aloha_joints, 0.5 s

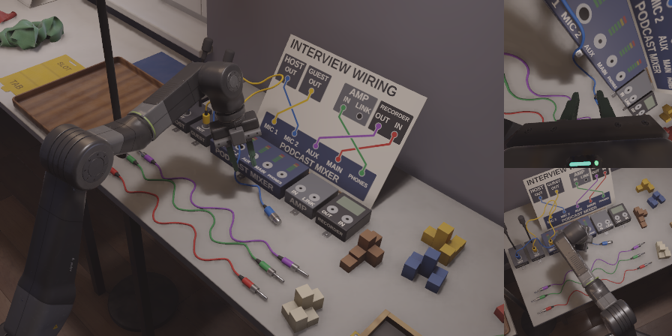R joints -10 37 45 -15 94 -47, 667 -14 99, 9 -25 -96, 82 -53 22, 33. Torso joints 129. Base. Camera -89 -744 974, 56 52 -65, 70 -71 4
[-0.179, 0.651, 0.792, -0.270, 1.645, -0.829, 0.30, 0.129, 0.000, 0.000, 0.000]

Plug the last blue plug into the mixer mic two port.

[-0.092, 0.732, 0.756, -0.458, 1.765, -1.195, 0.30, 0.129, 0.000, 0.000, 0.000]
